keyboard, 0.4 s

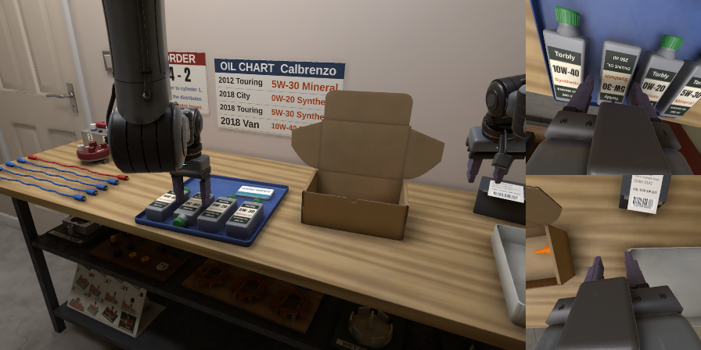R 486 295 690, 21 90 39, 95 -9 -29, 40. L -189 414 815, 0 100 0, 94 0 -33, 68. Base. Camera 468, 0 39 92, 100 0 0

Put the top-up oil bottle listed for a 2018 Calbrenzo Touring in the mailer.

L> f24 s1 x1
